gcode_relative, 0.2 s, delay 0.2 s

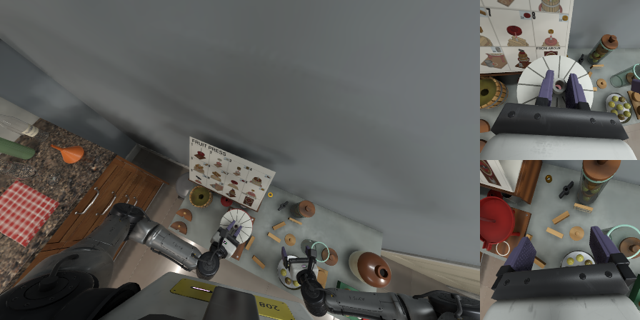R 146 -246 239, 62 15 -77, 23 -97 0, 94. L 193 26 302, 78 -38 -50, -44 -90 0, 23. Base. Head 11 69. Camera 215 11 1022, 36 7 -93, 19 -98 0

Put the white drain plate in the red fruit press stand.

T2 G91 G1 X0.8 Y0.0 Z-19.5 A0.0 B0.0 C0.0 S0.4
